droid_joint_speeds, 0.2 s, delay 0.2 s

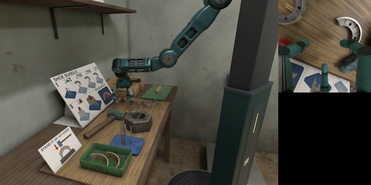R joints -46 32 56 -39 -96 -81, 447 283 72, 0 0 -100, -58 81 0, 84, tips 0 -50 153, 43 25 152, -43 25 152. Torso joints 781. Base. Camera -413 839 501, 74 -58 -35, -62 -79 -2

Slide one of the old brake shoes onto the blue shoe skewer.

[-0.24, -0.38, 0.62, 0.00, -0.34, 0.03, 0.43, 0.000, 0.000, 0.000, 0.000, 0.000, 0.000, 0.000, 0.000, 0.000, 0.000, 0.000, 0.000, 0.00]
